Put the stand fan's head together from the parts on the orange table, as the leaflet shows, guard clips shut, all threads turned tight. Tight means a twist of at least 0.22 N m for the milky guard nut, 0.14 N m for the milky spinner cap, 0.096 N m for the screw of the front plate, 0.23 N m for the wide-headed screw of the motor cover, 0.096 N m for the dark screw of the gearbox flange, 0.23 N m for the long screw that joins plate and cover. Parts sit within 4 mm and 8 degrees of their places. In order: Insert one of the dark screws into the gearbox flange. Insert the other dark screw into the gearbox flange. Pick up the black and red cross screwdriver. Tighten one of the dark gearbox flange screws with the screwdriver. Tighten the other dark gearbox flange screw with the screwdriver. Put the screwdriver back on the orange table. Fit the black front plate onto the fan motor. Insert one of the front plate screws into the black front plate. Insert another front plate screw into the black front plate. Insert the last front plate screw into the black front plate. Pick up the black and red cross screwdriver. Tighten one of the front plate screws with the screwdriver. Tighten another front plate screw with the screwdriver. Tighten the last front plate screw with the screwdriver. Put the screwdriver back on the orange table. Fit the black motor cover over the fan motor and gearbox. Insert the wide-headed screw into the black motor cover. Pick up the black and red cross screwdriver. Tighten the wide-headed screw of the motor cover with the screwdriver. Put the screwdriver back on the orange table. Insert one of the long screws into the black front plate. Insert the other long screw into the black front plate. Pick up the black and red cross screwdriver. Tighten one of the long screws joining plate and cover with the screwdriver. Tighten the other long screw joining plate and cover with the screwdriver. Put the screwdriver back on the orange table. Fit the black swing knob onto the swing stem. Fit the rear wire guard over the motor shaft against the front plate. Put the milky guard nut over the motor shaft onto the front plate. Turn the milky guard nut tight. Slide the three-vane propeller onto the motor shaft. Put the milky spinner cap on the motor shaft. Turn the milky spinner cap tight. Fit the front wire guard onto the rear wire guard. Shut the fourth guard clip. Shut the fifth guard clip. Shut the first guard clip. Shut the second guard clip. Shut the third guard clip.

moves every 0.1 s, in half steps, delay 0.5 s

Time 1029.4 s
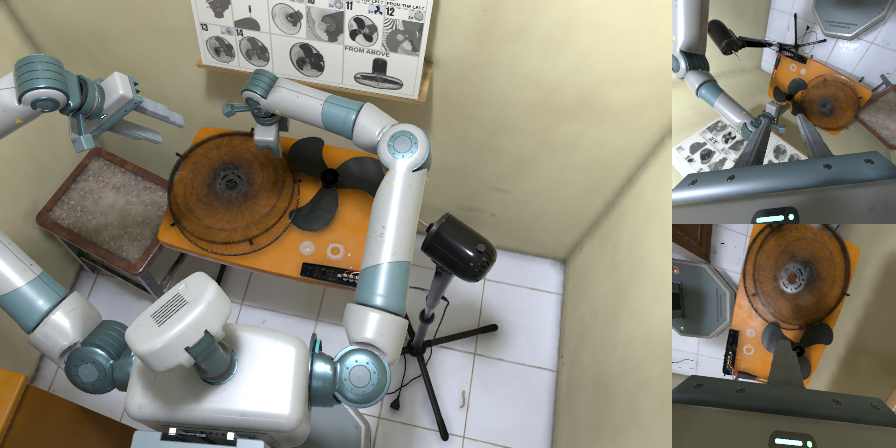C564 R446832459500600505509495599000e518759412 L407738415549581531419556483050e303729371

R418602510508498505500
R447594509
R474566507
R491536504
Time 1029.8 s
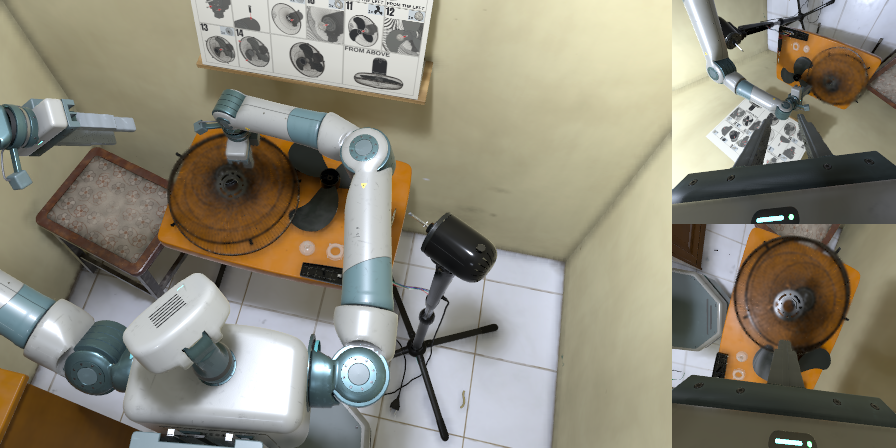C564 R426848461497600509506491599000e501770415 L393730409554571545421562498050e294735362

hold
hold
hold
hold
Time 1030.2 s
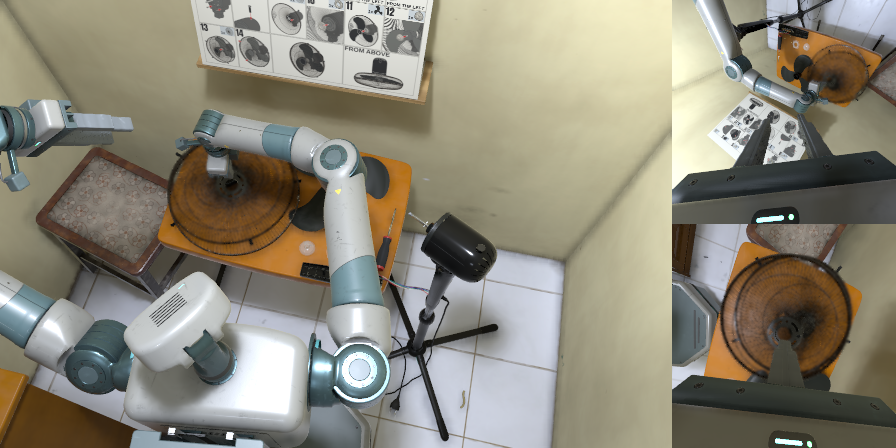C564 R413864463495599513505487599000e490780415 L393729409554571545421561498050e294735362

L502498497
R503498499
R506498499 L506498494
R507498500 L508498495
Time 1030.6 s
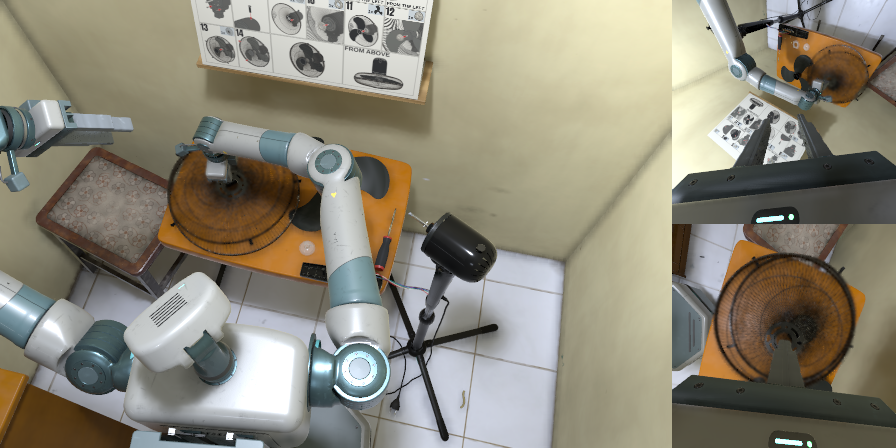C564 R412867463495599514505487599000e489782415 L394729409554571545421561498050e294735362

hold
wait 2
L502498497
hold
hold
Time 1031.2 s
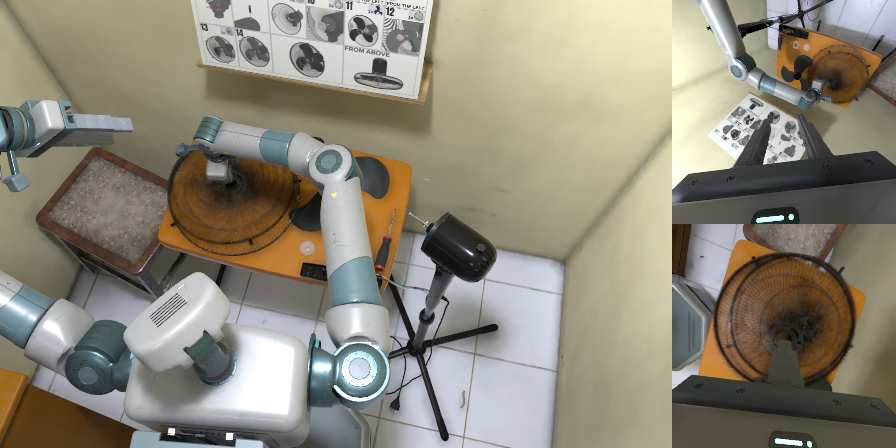C564 R412867464494599514505487599000e490782415 L394729409554571545421561498050e295735362

R503514499501500503500
R505536503
R506556506501502503500
R503562507
R502550504
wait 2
